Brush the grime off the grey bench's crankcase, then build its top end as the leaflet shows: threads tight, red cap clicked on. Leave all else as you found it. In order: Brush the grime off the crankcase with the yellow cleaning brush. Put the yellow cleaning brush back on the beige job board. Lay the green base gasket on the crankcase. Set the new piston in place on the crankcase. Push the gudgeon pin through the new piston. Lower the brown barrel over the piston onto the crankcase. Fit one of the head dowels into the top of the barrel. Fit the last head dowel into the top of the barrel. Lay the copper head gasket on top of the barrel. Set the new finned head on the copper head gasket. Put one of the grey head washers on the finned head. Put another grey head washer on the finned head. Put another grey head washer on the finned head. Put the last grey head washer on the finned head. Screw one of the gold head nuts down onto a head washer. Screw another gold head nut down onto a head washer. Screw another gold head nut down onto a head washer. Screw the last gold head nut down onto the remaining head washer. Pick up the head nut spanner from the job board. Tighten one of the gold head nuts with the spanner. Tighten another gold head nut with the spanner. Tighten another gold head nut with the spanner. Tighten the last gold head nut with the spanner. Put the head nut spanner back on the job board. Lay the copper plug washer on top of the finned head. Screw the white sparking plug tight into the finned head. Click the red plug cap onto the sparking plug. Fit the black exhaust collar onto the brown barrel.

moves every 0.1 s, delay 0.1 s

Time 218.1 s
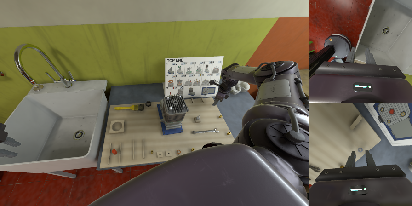C553 R611671382500600499556501583030e594560319 L370613282500600500464500593030e378525210 E472552

hold
hold
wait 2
R498498498
hold
hold
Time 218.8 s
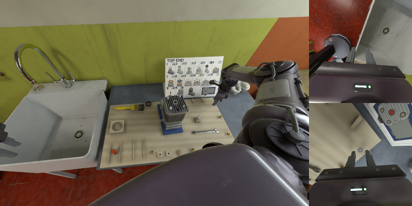C553 R611670382500600500556500583030e594560319 L370614282500600500464500593030e378525210 E472552

hold
R500505498
R500511498501501500500
R499513499
R499511499
R499506499
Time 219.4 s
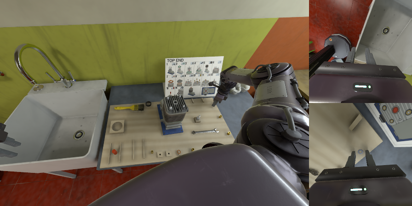C553 R611675382500600500557500582030e592564320 L370613282500600500464500593030e378525210 E472552

hold
hold
hold
R500501499500500500470
hold
hold
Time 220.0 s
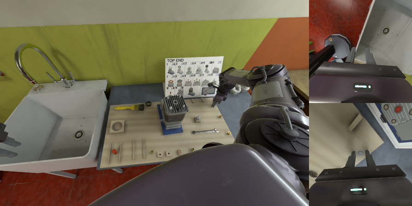C553 R611676382500600500557500582030e592564321 L370614282500600500464500593030e378525210 E472552

hold
R500501499
hold
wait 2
R500495499
R499487498500499500500
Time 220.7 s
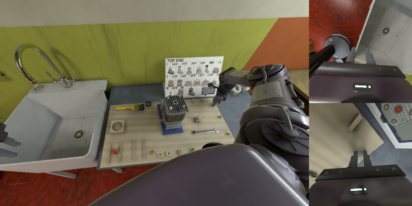C553 R611676382500600500557500582016e592564321 L370614282500600500464500593030e378525210 E472552

R493475497500497500500
R485465496500495499500
R472459494500491500500
R462457493500487500500
R459457493500486500500
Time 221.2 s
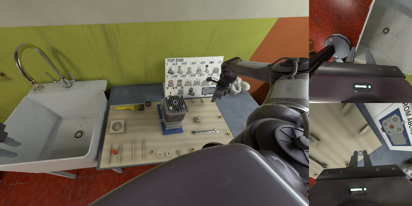C553 R599657380500600501545499589017e601553313 L370613282500600500464500593030e378525210 E472552

R458457493499486500500
R458458492499486500500
R460459493499486500500
R465464494500488500500
R471470494500490500500
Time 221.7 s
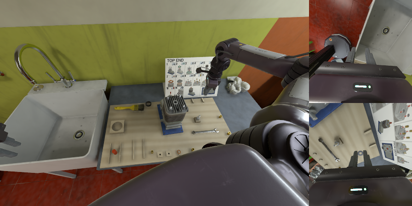C553 R578635377501600501520499598016e604549310 L370614282500600500464500593030e378525210 E472552

R473473495499491501500e493491507
R473473495499491501500e490482509
R472472495500491500500e489474508
R472471495500491500500e487474509
R469465494500489500500e484471509
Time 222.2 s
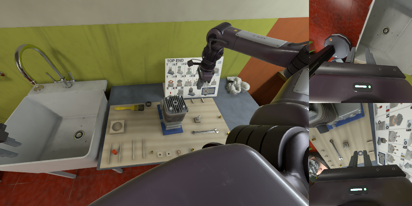C553 R564622375500600500504500600016e601542312 L370614282500600500464500593030e378525210 E472552

R462460493500487500500e479463509
R458459491500486500500e476463508
R455462489500486500500e474467508
R452470485500485500500e474473508
R449480481499484501500e474479509
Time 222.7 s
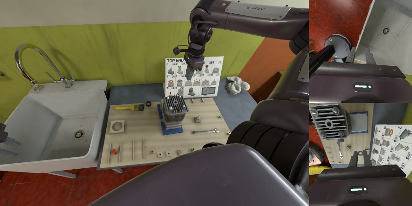C553 R539600370501600501476499597016e589522316 L370614282500600500464500593030e378525210 E472552

R448491476499485501500e474485510
R448499473500486500500e473489510
R448502472500486501500e470491511
R448503472500486501500e468491511
R448504472500486501500e464492511
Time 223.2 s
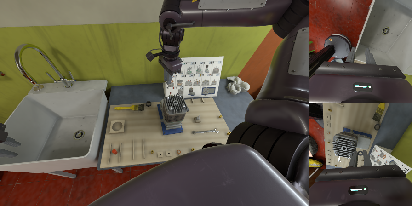C553 R509599356500600500449500586016e574515322 L370614282500600500464500593030e378525210 E472552

R448504472500486501500e461493509
R449503472500486501500e458494508
R450502473500486501500e456495506
R454503475499487501500
R461503479499489500500
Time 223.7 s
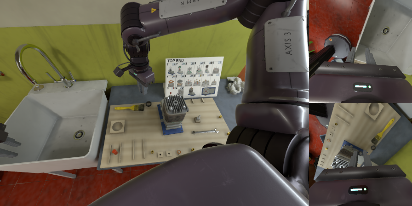C553 R481601341500600500428500570016e552512325 L371614282500600500464500593030e378525210 E472552

R473501485500492501500
R485500491500496501500
R494500495500498501500
hold
hold
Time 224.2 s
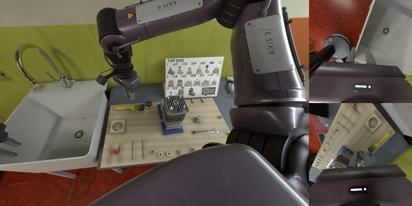C553 R472602336500600500423500563016e545512325 L371614282500600500464500593030e378525210 E472552

hold
hold
hold
R502499500
R504500501
hold
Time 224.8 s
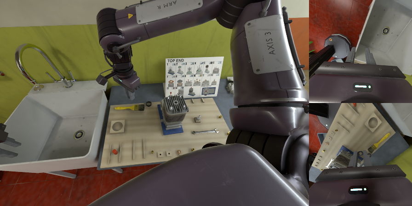C553 R473602337500600500423500563016e545512325 L371614282500600500464500593030e378525210 E472552

hold
hold
hold
B499500495
B498501482
B496501466
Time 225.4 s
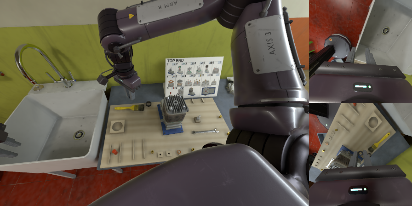C553 R473602337500600500423500563016e547512325 L371614282500600500464500593030e379525211 E472552

B493502452
B491502441
B491502435
B491502434
B492502438
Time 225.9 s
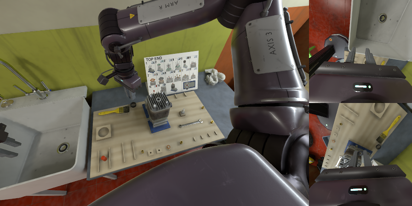C553 R473602337499600500423500563016e545512325 L371614282500600500464500593030e378525210 E472552

B493502445
B494502458
B496501473
B499500489
hold
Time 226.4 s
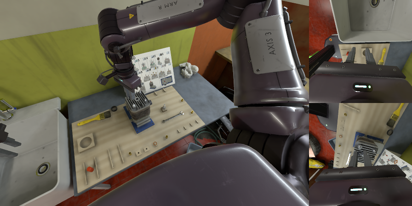C553 R473602337499600500423500563016e545512325 L370614282500600500464500593030e378525210 E472552

hold
hold
hold
hold
hold
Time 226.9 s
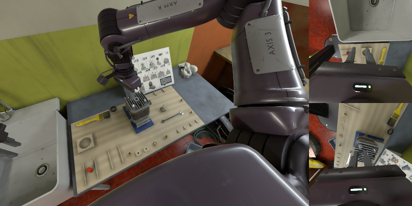C553 R473602337500600500423500563016e545512325 L371614282500600500464500593030e379525210 E472552

hold
hold
R501506500
R502513499
R502519499
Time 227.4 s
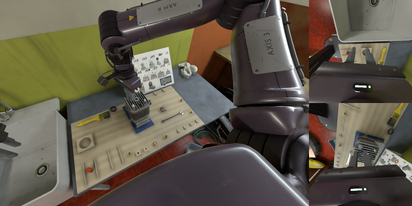C553 R473604337500600500423500563016e545513326 L371614282500600500464500593030e378525210 E472552

R502522500
R502520500
R501515500
R502508499
R502502499
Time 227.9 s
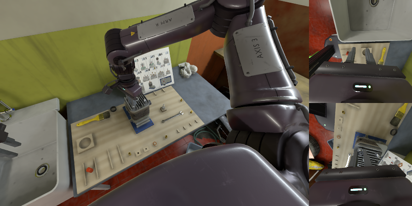C553 R473614337500600500423500563016e543518328 L371614282500600500464500593030e378525210 E472552

hold
hold
hold
R502501500
R502503500
R501504499
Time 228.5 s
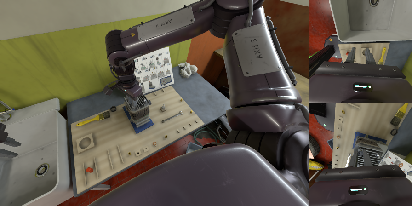C553 R473615337500600500423500563016e543519329 L371614282500600500464500593030e378525210 E472552

R501504499
R502503499
R502504500
R501504500
R501504499
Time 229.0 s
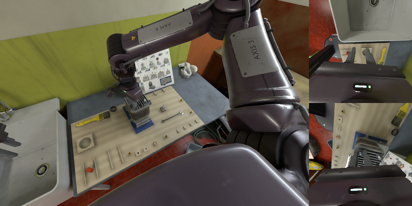C553 R473617337500600500423500563016e543520329 L371614282500600500464500593030e378525210 E472552

R502504499
R502503499
hold
hold
R501501499500500500511
hold
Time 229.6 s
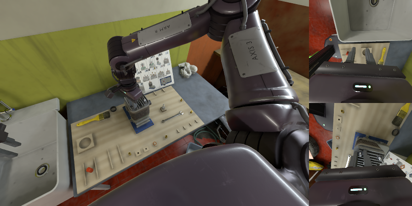C553 R473619337500600500423500563017e542521330 L371614282500600500464500593030e378525210 E472552

hold
hold
hold
R502500500
R502496500
R502490500
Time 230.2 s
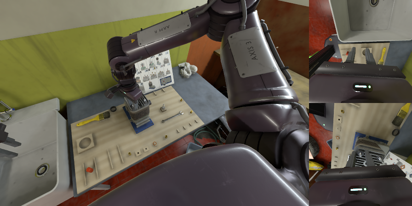C553 R473619337500600500423500563028e543521330 L371614282500600500464500593030e378525210 E472552

R501483499500496500500e499489495
R500478496500489500500
R499480495500478500500
R499488496500464500500
R499495496500456500500e494488492
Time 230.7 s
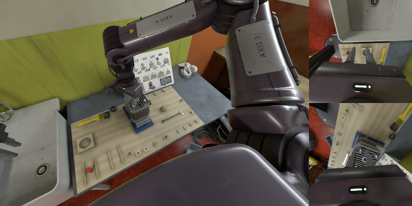C553 R472610336500600500409500542028e543514326 L371614282500600500464500593030e378525210 E472552

R499497496500454501500e493488492
R499497496500453501500e494489492
R499496496500453500500
R499497495500453500500
R499497495500453500500
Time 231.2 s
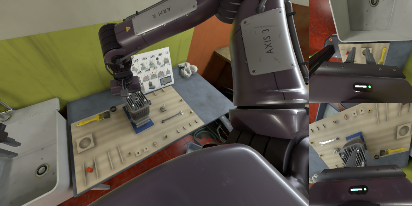C553 R471608334500600500411500455028e540507321 L371614282500600500464500593030e378525210 E472552

R500497495500453500500e496497498
R499497495500453501500
R499498495500453501500e496499499
R499498495500453500500e495499498
R499498495500454500500e494497496
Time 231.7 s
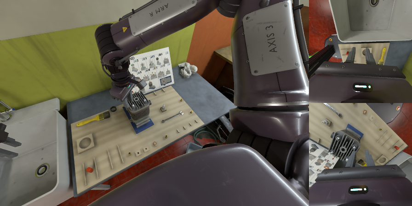C553 R470607331500600500481500402028e539505320 L371614282500600500464500593030e378525210 E472552

R499498495500454500500e496499499
R499499495500453500500e495499498
R500500496500453500500e495498497
R500500495500454500500e496500499
R499502492500457500500
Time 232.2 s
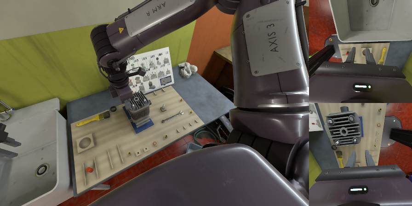C553 R468606329500600500564500424028e537504318 L371614282500600500464500593030e379525210 E472552

R498515485500468500500
R498535476500486500500
R499549471500497500500
R499553470
R499554470
